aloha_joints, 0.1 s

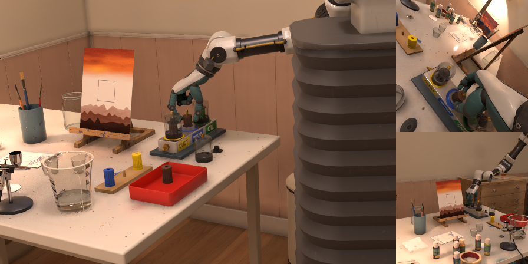R joints -4 34 86 32 -46 5, 423 -457 809, 0 0 -100, 100 -10 0, 30, tips 15 25 124, 24 69 125, 6 69 125, -10 40 66, -21 39 60. Torso joints 446. Base. Camera 205 1306 1338, 10 -95 -31, -99 -9 -6
[-0.064, 0.600, 1.501, 0.553, -0.803, 0.080, 0.31, 0.015, 0.025, 0.124, 0.024, 0.069, 0.125, 0.006, 0.069, 0.125, -0.010, 0.040, 0.066, -0.021, 0.039, 0.060, 0.446, 0.000, 0.000, 0.000]

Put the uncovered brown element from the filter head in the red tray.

[-0.064, 0.601, 1.503, 0.553, -0.805, 0.082, 0.25, 0.015, 0.030, 0.124, 0.024, 0.065, 0.125, 0.006, 0.065, 0.125, -0.010, 0.040, 0.066, -0.021, 0.039, 0.060, 0.446, 0.000, 0.000, 0.000]
